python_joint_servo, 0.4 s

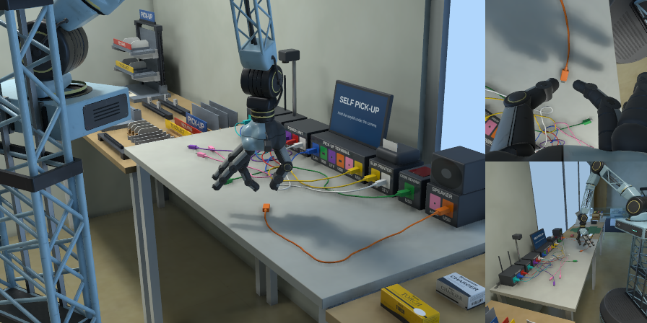R joints 64 45 21 128 -54 14 -122, 414 -337 84, 5 4 -100, -59 81 0, 25, tips 0 -26 176, 30 124 157, 0 23 178, -30 124 157. Torso joints 634. Base. Camera -932 -1194 705, 78 53 -33, 55 -83 -4
arm.servo_j([1.118, 0.793, 0.365, 2.235, -0.950, 0.242, -2.123])
arm.gripper.move(0.025)
arm.move_thumb(0.000, -0.026, 0.176)
arm.move_index(0.030, 0.124, 0.157)
arm.move_middle(0.000, 0.023, 0.178)
arm.move_ring(-0.030, 0.124, 0.157)
torso.move(0.634)
base.move(0.000, 0.000, 0.000)

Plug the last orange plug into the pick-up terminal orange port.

arm.servo_j([1.094, 0.813, 0.331, 2.231, -0.973, 0.215, -2.110])
arm.move_index(0.030, 0.124, 0.158)
